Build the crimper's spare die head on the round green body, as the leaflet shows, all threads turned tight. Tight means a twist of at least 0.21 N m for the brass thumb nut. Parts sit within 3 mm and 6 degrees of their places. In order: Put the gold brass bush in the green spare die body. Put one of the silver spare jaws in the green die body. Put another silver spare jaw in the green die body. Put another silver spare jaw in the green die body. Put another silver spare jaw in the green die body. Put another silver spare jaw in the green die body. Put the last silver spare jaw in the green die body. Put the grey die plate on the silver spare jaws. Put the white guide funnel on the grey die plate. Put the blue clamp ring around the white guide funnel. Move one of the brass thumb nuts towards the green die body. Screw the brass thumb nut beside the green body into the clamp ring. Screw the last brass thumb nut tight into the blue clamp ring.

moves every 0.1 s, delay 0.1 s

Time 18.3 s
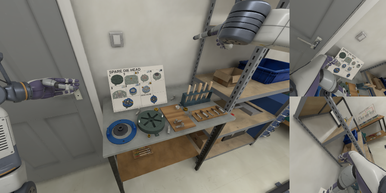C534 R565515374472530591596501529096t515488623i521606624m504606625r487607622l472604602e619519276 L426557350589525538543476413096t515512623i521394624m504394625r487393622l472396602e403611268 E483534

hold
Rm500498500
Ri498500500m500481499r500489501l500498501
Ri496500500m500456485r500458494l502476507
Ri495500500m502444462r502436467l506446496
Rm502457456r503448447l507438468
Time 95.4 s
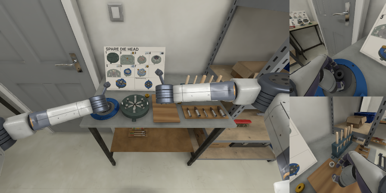C543 R533610362481582554594500533012t516528624i515566625m506543574r490541566l479539560e594555306 L435630363518587547594500465024t515480624i515426626m506456574r490460566l479460559e382580286 E500543

Lt500496500i500507500
Lt500496500i500507500
Li500507500
Lt500500499i500504499
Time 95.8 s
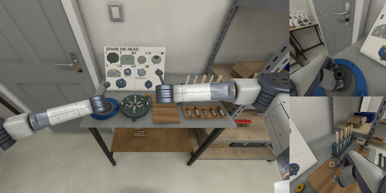C543 R533610362481582554594500533012t516528624i515566625m506543574r490541566l479539560e594555306 L435630363518587547594500465016t515476625i515432626m507456574r490460566l479460559e382580286 E500543

Lt501492498i502511497m500500499r500500499l500500499
Lt501483496i503519494m500500497r500500497l500500497
Lt502476493i504523492
L500498500t501483496i502516495m500500497r500500497
L500490500t501484496m500500497r500500497l501500498
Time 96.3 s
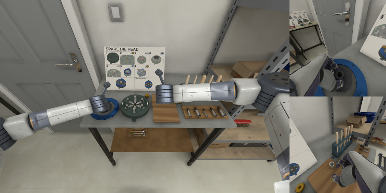C543 R533610362481582554594500533012t516528624i515566625m506543574r490541566l479539560e594555306 L435630363518587546594500465015t515475624i515435625m507456571r490460564l479460557e382580286 E500543

L502480500500502500500t501488497i501512496m500500497l501499498
L511471500501505500500t502485497i502514496m500500497r500500497l500499498
L522468500501509500500t503483496i503517495m500500497r500500497l500500498
R500500500 L538474500500513500500t503481495i503519494m500500497l500500498
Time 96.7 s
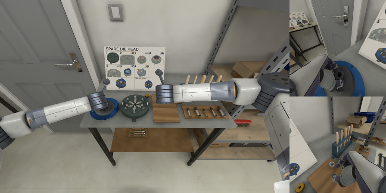C544 R533610362481582554594500533012t516528624i515566625m506543574r490541566l479539560e594555306 L437623363519587546592500462015t514475624i515434625m507456568r490460561l479460555e382578287 E500543

L550482501500517500500t503479494i503521493m500500497r500499497l500499498e516495518
L559492501500519500500t503478493i504522492m500500497l500499498e523498522
L560496501500520500500m500499498e524500521
L556499501500518500500r499499499l500499499e524503519
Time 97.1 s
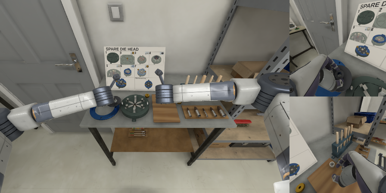C544 R533610362481582554594500533012t516528624i515566625m506543574r490541566l479539560e594555306 L455616363528587541582500443014t514475624i515434625m507456564r490459557l479459552e388576293 E500543

L550499501500515500500e523502517
L542499501500512499500e521502514
L535499500500509499500t504479494m500500499r500498499e519501512
L525501500500506500500
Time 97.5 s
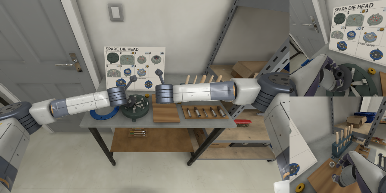C544 R532610362481582554594500533012t516528624i515566625m506543574r490541566l479539560e594555306 L476616363536587534568500427014t514474624i517434626m507455563r490458556l478458551e397577300 E500543

L516503499501504500500
L508502500
hold
L500499500
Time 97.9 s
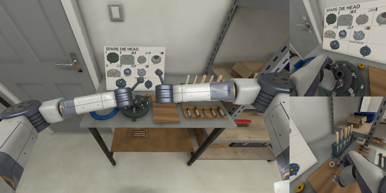C544 R532610362481582554594500533012t516528624i515566625m506543574r490541566l479539560e594555306 L483617363539587532563500423015t515474624i517434626m507455562r490457556l478458551e402578303 E500543

hold
hold
L499500499498500499500t504478493i502522492
L498502499497500498500
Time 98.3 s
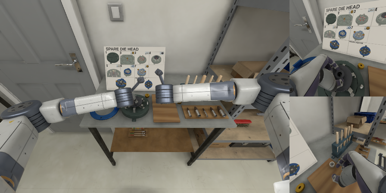C544 R532610362481582554594500533012t516528624i515566625m506543574r490541566l479539560e594555306 L484617363539586532563500423015t515474624i517434626m507455562r490457556l478458551e402578303 E500543

L498505500
L499508500
L500509500
L501509500
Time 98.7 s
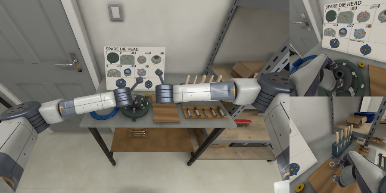C544 R533610362481582554594500533012t516528624i515566625m506543574r490541566l479539560e594555306 L483619363540587530563497423014t516474624i515434625m507455562r490457556l478458551e401579302 E500543

L500507500
L500504499
L500501499
hold
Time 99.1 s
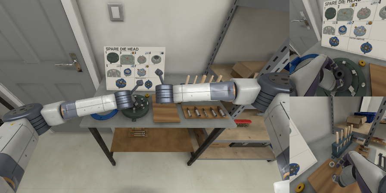C544 R533610362481582554594500533012t516528624i515566625m506543574r490541566l479539560e594555306 L483622363540587530563497423015t516474624i515434625m507455562r490457556l478458551e402581302 E500543

L500500500
hold
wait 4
L501501501499500500500t502483496i502517495
Lt501494499i501506499
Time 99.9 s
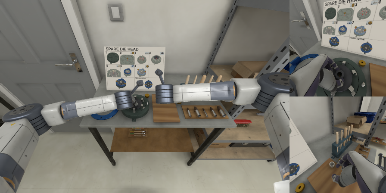C543 R532610362481582554594500533012t516528624i515566625m506543574r490541566l479539560e594555306 L483622363540587530563497423015t516475624i515435625m507455562r490457556l478458551e402581302 E500543

L500500500t500501500i500499500
Lt500503500i500497500
Lt500505500i500495500
Lt500507500i500491500m500501505r500502504l501502503
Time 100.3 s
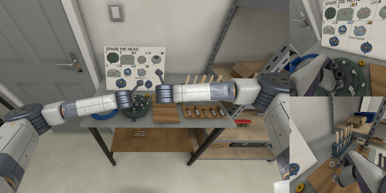C543 R532610362481582554594500533012t516528624i515566625m506543574r490541566l479539560e594555306 L483622363540587529563497423019t515477624i515432625m507455562r490457556l478458551e402581302 E500543

Lt500504500i500490500m500501506r500501503l500501503
Li500491500m500500506r500502507l500501504
Lm499500506r500501504l500501502
Lm499500506r500500504l501503504
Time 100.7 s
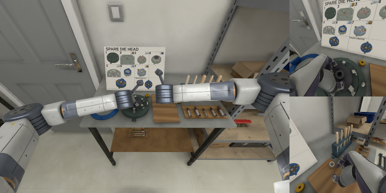C543 R532610362481582554594500533012t516528624i515566625m506543574r490541566l479539560e594555306 L483622363540587529563497423028t515482624i515422625m507456568r490459561l478459555e402581302 E500543

R501500501t500493500i500506500 L500499500r500500502l501502503
R506500508499502500500t500491500i500509500 L500489500i500500499r500500502l501501504
R512500517499504500500 L497478500i500502500r500500502l500500502e496487502
R518502525498507499500 L486471500501500499500i500503500r500500502e487483497
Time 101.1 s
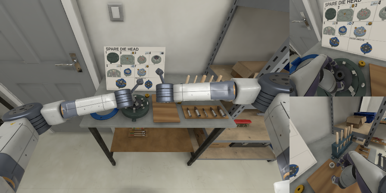C543 R534610364482582554595500532021t515522624i516572625m506543574r490541566l479539560e594555306 L483620363540587529563497423028t515482624i515421625m506456574r490459564l479462559e402581302 E500543

R520507528497508499500 L471472500502499499500i500503500r500501501l500499500e474484488
R516516523496509499500 L454480500503499499500r500501501e461488476
R510524515497508499500 L444489500503499498500e455490467
R505525508498506499500 L438497500503500498500e453493459
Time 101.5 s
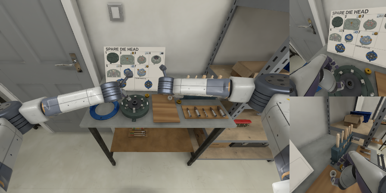C543 R541614374489585552598500521025t515519624i515575625m506543574r490541566l479539560e593556306 L470610363541585532564498423027t515482624i515424625m506456574r490460566l479461559e393575298 E500543

R502520503499504500500 L439499499503500498500e456493456
R501511501 L443500499503499498500e463492458
L450500499e471493463
L459500500502500499500e479492470
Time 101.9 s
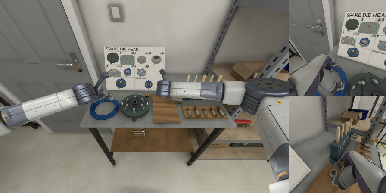C543 R542621375491586551599500516025t515519624i515575625m506543574r490541566l479539560e590560308 L447610363543583536565499424027t515482624i515424625m506456574r490460566l479461559e375572282 E500543

L468500500
R500500500 L481500500
hold
L499500500500499500500
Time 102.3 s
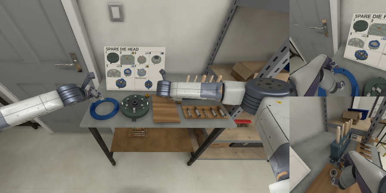C543 R542621375491585551599500516025t515519624i515575625m506543574r490541566l479539560e590560308 L436610363544582537564500424027t515482624i515424625m506456574r490460566l479461559e369569272 E500543

hold
hold
R499504503
R498509507
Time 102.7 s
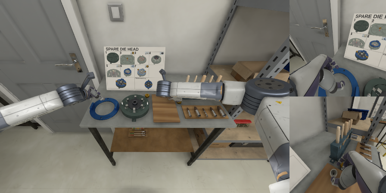C543 R542621375491585551599500516025t515519624i515575625m506543574r490541566l479539560e590560308 L436610363543582537565500424027t515482624i515424625m506456574r490460566l479461559e368569272 E500543

R498513506
R499513503
R500510500
R501507500
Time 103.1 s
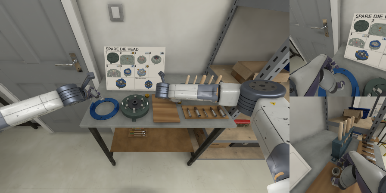C544 R542626377491586551599500516025t515519624i515575625m506543574r490541566l479539560e588562308 L436610363543582537565500424027t515482624i515424625m506456574r490460566l479461559e368569272 E500543

hold
hold
hold
Rt500506500i500496500
hold
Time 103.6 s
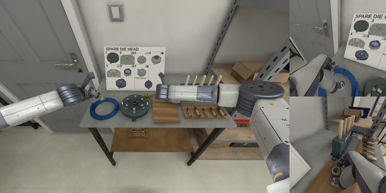C543 R542627377491585551599500516025t515519624i515575625m506543574r490541566l479539560e588563308 L436610363543582537565500424027t515482624i515424625m506456574r490460566l479461559e368569272 E500543

Ri500496500
Rt500504500i500496500
Rt499503500i499496500
Rt499503500i499496500
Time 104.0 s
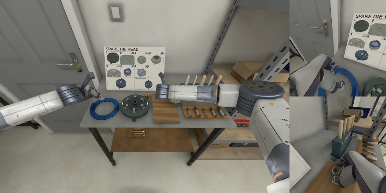C543 R542627377491585551599500516017t516525624i516571625m506543574r490541566l479539560e588563308 L436610363543582537565500424027t515482624i515424625m506456574r490460566l479461559e368569272 E500543

Rt500504500i500495500
Rt500501500i500497500
Rt501504499i501495499m500500499r500500499l500500499
Rt501510497i502490497m500500497r500500497l501501498
Rt501514496i502486496l501501497
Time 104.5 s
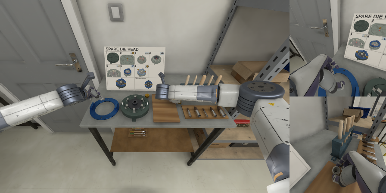C543 R542627377491585551599500516013t515527625i515568626m506543574r490541566l478539560e588563308 L436610363543582537565500424027t515482624i515424625m506456574r490460566l479461559e368569272 E500543

Rm500500497r500500497
Rt501514496m500500497r500500497l501500497
Rm500500497r500500497
Rm500500497r500500497l500500498
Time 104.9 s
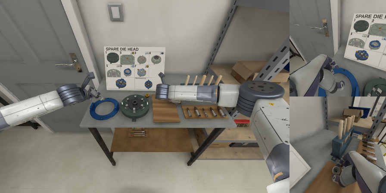C543 R542627377491585551599500516011t515529624i515566625m506543570r490541563l479540556e588563308 L436610363543582537565500424027t515482624i515424625m506456574r490460566l479461559e368569272 E500543

Ri502487496m500500497r500500497l500500498
hold
R499498500m500500497r500501497l500501498
R498490499499499500500
